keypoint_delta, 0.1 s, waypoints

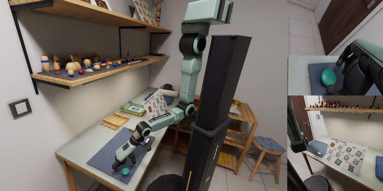R -93 692 563, 0 100 0, -91 0 -42, 35, tips 20 19 136, 20 94 137, 8 52 89, -13 48 79. Base. Camera 741, 1 38 93, 100 -3 0

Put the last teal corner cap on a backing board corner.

R501504500495500497503500502t501502497i500498497m500501499r500501500 B500500500
